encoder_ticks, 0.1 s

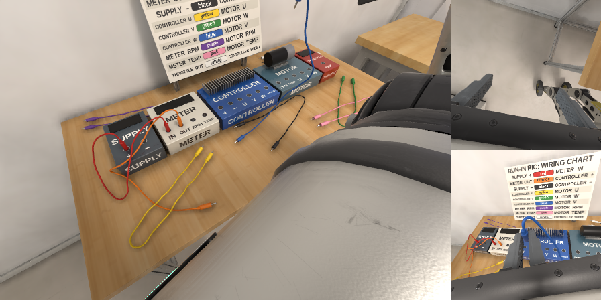R joints -19 53 83 132 93 -93 2, 302 -440 380, 88 12 -45, 14 -99 0, 11. L joints -25 66 52 127 84 -111 11, 294 429 216, 20 -3 -98, -15 -99 0, 110. Torso joints 476. Base. Head -43 54. Camera 93 -49 479, 43 -39 -81, -68 -73 0
1837,2646,2990,3553,3104,993,2068,11,1767,2801,2635,3488,2999,786,2169,110,476,0,0,2048,1562,2667

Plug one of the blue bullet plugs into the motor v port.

1810,2599,2981,3508,3030,984,1999,0,1767,2801,2635,3489,2999,786,2170,110,476,0,0,2048,1563,2667
